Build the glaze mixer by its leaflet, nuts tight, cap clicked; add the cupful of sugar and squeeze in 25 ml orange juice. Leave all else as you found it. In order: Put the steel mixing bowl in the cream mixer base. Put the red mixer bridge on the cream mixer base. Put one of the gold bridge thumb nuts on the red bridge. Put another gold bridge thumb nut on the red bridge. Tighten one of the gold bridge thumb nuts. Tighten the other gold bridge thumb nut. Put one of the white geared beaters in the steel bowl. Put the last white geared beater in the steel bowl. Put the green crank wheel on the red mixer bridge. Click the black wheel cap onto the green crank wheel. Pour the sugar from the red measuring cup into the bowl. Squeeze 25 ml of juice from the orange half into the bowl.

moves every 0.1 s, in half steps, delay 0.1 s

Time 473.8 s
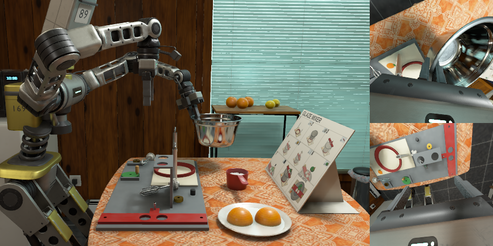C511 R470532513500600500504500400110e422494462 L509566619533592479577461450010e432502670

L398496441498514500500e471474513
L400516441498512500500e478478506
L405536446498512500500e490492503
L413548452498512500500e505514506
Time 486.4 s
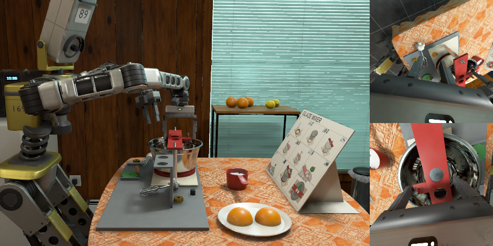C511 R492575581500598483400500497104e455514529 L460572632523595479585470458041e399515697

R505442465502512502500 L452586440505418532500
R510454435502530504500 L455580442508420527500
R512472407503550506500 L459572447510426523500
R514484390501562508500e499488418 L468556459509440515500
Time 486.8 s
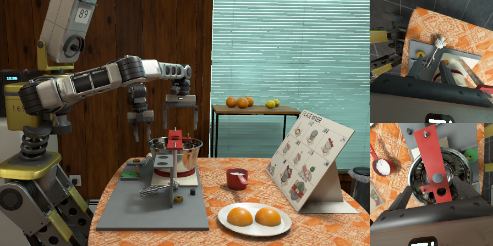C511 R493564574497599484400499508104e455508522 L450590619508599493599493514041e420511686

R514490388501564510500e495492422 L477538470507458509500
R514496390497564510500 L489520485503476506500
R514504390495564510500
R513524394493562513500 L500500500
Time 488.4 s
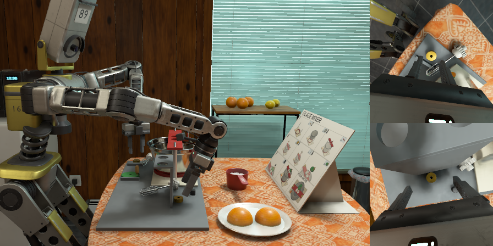C511 R498600512458591498496500600104e455530493 L445599613500600500589500545041e432513677

hold
R500498500500500500460 L500520500
R500500500500500500460 L500538500
R502500500500500500460 L498542500
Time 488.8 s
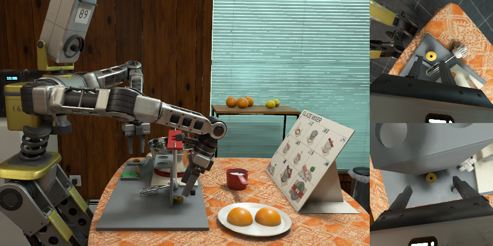C511 R498600512458591498496500600090e455530493 L445601613500600500589500545041e432514676

R500502500 L500538500502500500500e510536499
R490514503 L500532500e506534503
R480530502500500502500 L500524500500500500500
R480534500 L500512500
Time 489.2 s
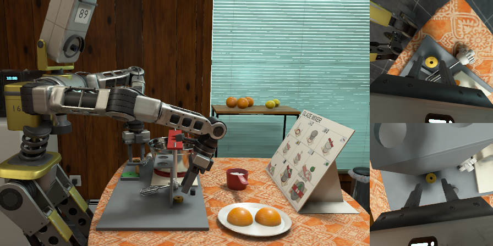C511 R497601512458591498496500600050e455530492 L445609613500600501589500545041e435521676

R484530499
R488524501
R490520499
hold
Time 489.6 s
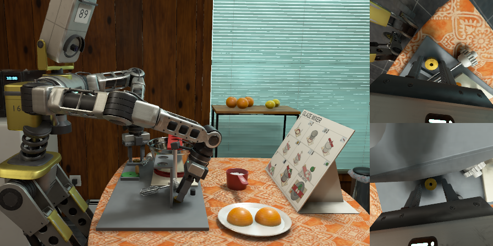C511 R494607512457590498496500600050e454533490 L445611613500600500589500545041e435522676

R498504498
R500500500
hold
R500500500500500500460 L500500500500500500460
R500500500500500500460
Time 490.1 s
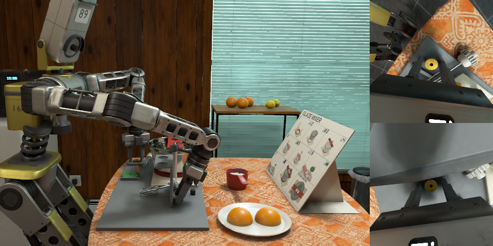C511 R493609512457590498496500600050e453533489 L445611613500600500589500545041e435522676

R500500500500500500460
R500500500500500500490
R500498500500500500490 L500498500
R504486500500500500490 L500484500
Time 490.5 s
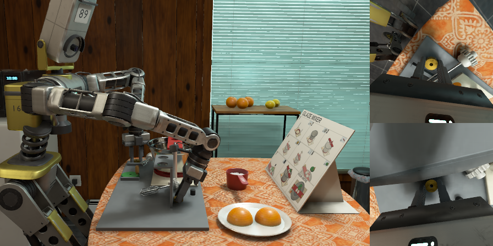C511 R493609512457590498496500600029e453533489 L445611613500600500589500545028e435522676

R508470501 L502468500
R516448501 L506446499500498500500
R524430500 L510430501500492500500
R520410498500504500500e501454508 L518424502500468500500
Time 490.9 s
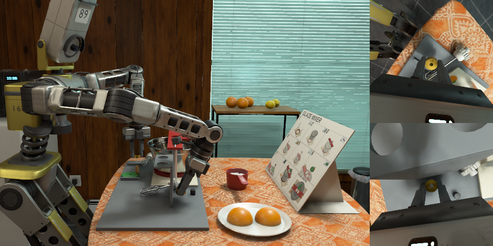C511 R496601512458591498496500600029e454531490 L446602613500600500589500547028e433519677

R512396499500510500500 L528426503500442502500
R503388512500514500500 L534424503500428502500e486458499
R493390531500516500500 L538426503500426500500
R482410564500516500500 L544430502502426500500
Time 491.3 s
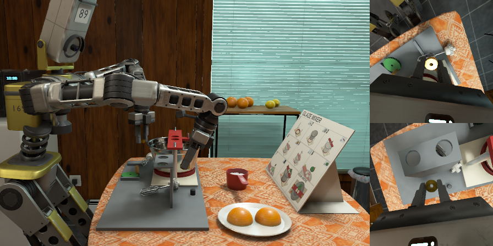C511 R498579514458591502504500600029e453520490 L452585613500600500561500579028e429511679

R474434593500516500500 L551434504500426500500
R472456611500514502500 L561442505500426500500
R472468615500514502500e506478540 L569450506500426500500
R475476601502514500500e505478536 L573460508502428500500
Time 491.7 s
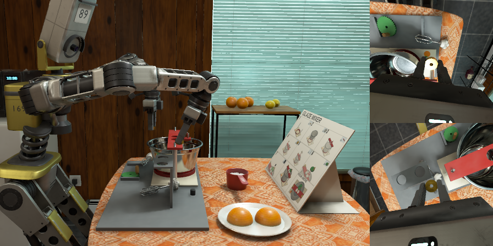C511 R493566531458591506514500599029e453512493 L462573614500600500516500599028e428505677

R479484580502512500500 L577466507502428498500
R488504545 L577470505500428498500e519482466
R497524516500502500500 L575476505500430500500e521484464
R500522500 L559486505500440500500
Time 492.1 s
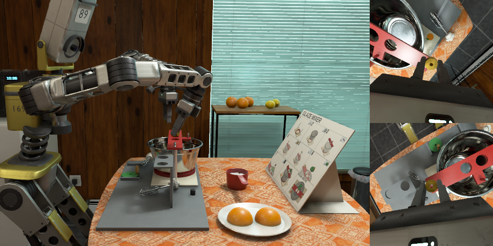C511 R488564548459591509522500598029e454509499 L480565616500600500457500590028e432501670

L536498503500454500500
L516514503500474498500
L504524502
L500518500
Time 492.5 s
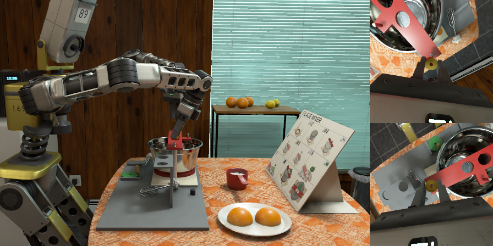C511 R488566548459591510522500598029e454510499 L487565616500600500433500574028e435500666

hold
hold
hold
R500508498 L498508500
R500516496 L498516502
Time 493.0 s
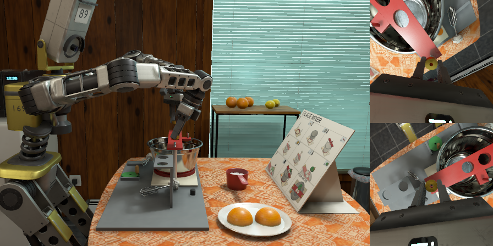C511 R488566548459591509522500598029e454510499 L487567616500600500433500574028e436501666

R500518498 L498520502
R500516500 L500516500
R500516500 L500516500
R502518500 L500518500
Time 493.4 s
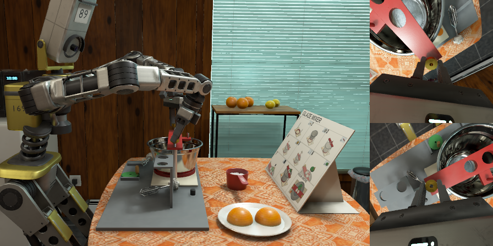C511 R488570548459591509522500598029e454512499 L487570616500600500433500574028e436502666

R502512500 L500520500
hold
hold
L500510500
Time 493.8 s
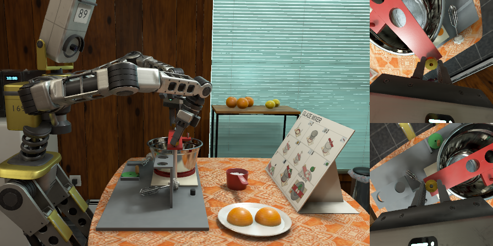C511 R488571548459591510522500598029e454513499 L487570616501600500433501574028e436502666

L500502500
L500494500
L500486500
L500486500
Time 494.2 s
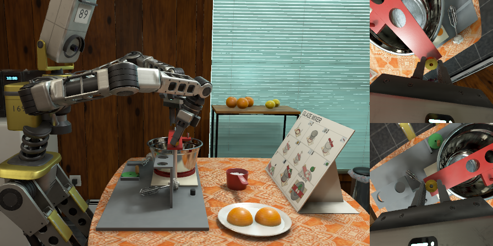C511 R488571548459591510522500598029e454513498 L487570617500600500433500574028e436502666

hold
hold
hold
L502508498502500500500
L502518498
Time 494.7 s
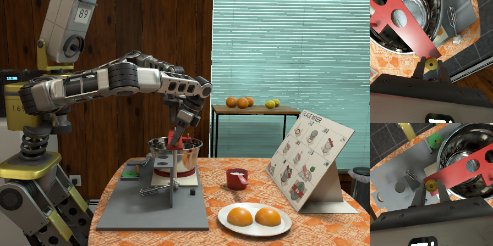C511 R488571548459591510522500598029e454513498 L487568617500600500433500574028e436502666

L502524500
L500522500
L502516500
hold
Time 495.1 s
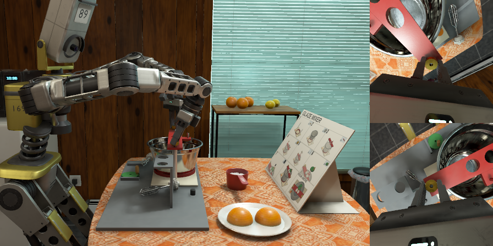C511 R488571548459591510522500598029e454513498 L486572616500600500433500574028e437503666

hold
R502502500500500500514 L502502502500500500514
hold
hold
hold
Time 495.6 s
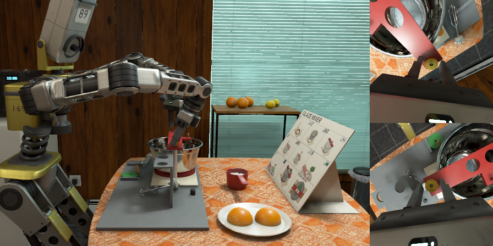C511 R488572548459591510522500598043e454513498 L487573616500600500433500574042e437504666

R500500500500492498500 L500498498500498500500
R500502500499452492500 L502500498500484500500
R500502500501410484500 L500500500500472500500
R502500500502390482500 L500500502500466500500
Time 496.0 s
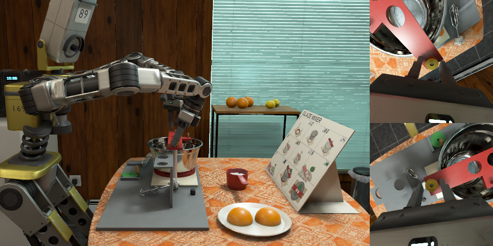C511 R489572548460592504508499600043e455513500 L487573616500600500430500571042e437503666

R504500500506384481500 L500500500500464500500
R504502500511384483500e493480489 L500500498500464500500e497488494
R502502498515384487500 L500500500500464500500
R500502498517384490500 L500498500500464500500
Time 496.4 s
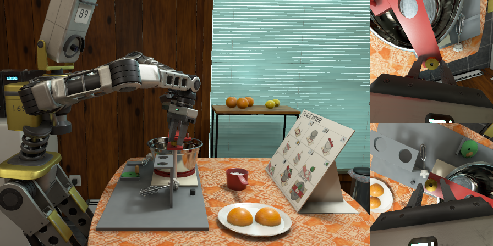C511 R489572548481596482430500572043e454510502 L487573616500600500413500550042e437502665

R502502500519386492500 L500500500500464500500
R502502502520386498500 L500500500500464500500
R500502502520384502500e488510457 L500500500500464500500
R500502502519384506500 L500500500500466500500
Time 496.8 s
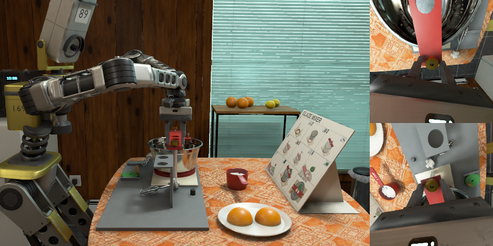C511 R489572548501599488400500494043e452510493 L487573616500600500403500525042e436501665

R498500500515384509500 L500500500500466500500
R498502500509384507500 L500500500500464500500
R500502500502384504500 L500500500500464500500
R500500500500384500500 L500500500500464500500
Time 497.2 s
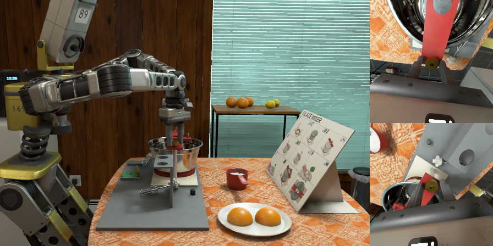C511 R489573548501600499432500427043e451514487 L487573616500600500400500502042e436500664

R500500500500384500500e502504502 L500500500502464500500
R500500500500384500500 L500500500502466500500
R500500500500392500500 L500500500500468500500
R500500500500432500500 L500500500500480500500
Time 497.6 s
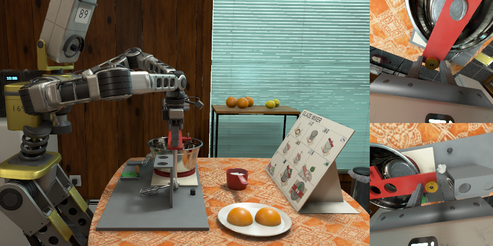C511 R489573548500600500522500402043e451516486 L487573616500600501404500472042e436498663

R500500500
R500500500500496500500
hold
hold
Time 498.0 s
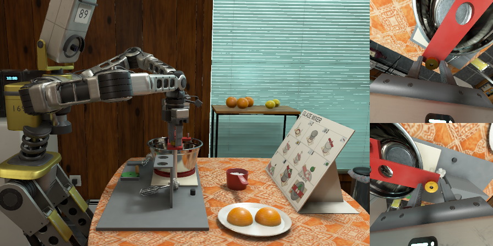C511 R489573548500600501550500414043e451517486 L487573616500600501407500464042e436498663

R500500500498502500460 L500500500500500500460
R500500500498500500460 L500500500500500500460
R500500500500500500469 L500500500500500500462
hold
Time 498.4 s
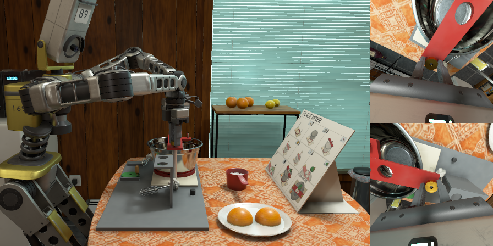C511 R489573548500600500550500414029e451517486 L487573616500600501407500464030e436498663

R500500500500508500500 L502500502500508500500
R500500500500546500500 L502500502498546500500
R500500500500588500500 L502502502498590500500
R500500500500608500500e498488500 L502502502500612500500e503514508
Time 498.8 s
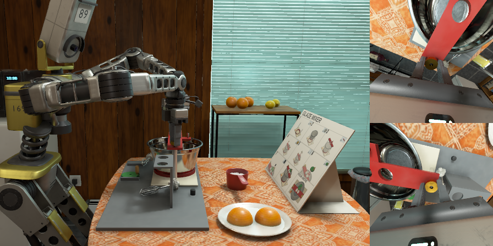C511 R489573548500600500538500407029e451517486 L487573616500600501403500477030e436499663

R500500500500610500500 L502502502500616500500
R500500500500612500500 L502502502500616500500
R500500502500612500500 L502502502500616500500
R500500502500612500500e498486504 L502500502500618500500
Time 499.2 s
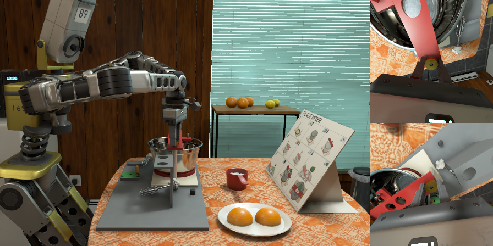C511 R489573548500600500458500409029e451515487 L486573616500600500417500556030e437502665

R500500502500612500500 L504500500500618500500
R500500502500612500500 L504500500500616500500e502512504
R500500502500612500500 L504500500500616500500
R502500502500612500500 L504500500500618500500
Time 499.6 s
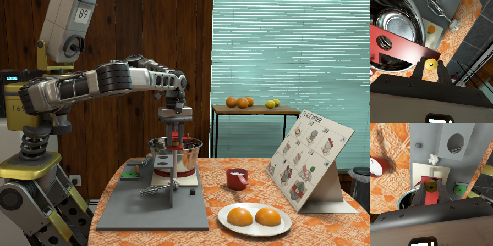C511 R489573548500600500405500470029e450512487 L486573616500600501489499599030e437506667

R502500502500612500500 L504500500500618500500
R502500502500612500500e497482506 L504500500500616500500e502510502
R502500502500610500500 L504500500498616500500
R502500502500612500500 L504500498498618500500
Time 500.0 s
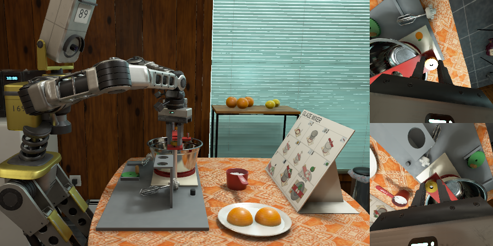C511 R489573548500600500413500550029e450510488 L486573617500600501568499574030e438509668

R502500502500612500500 L504500498500618500500
R502500502500612500500 L502500498500618500500e502508502
R504500502500612500500 L502500498498616502500
R504500502500612500500 L502500498498616502500
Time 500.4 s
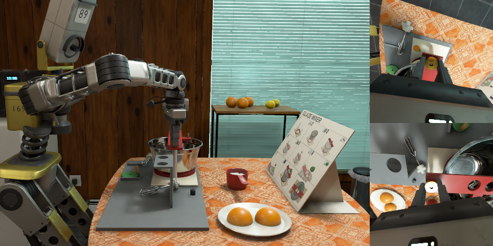C511 R489573548500600500478500598029e449507488 L487573617500600501600500496030e438511669

R504500502500612500500e495480509 L502500498500616502500
R504500500500612500500 L502500498500618500500e502508500
R504500500500612500500 L502500498500616502500
R504500500500612500500 L502500498500616502500
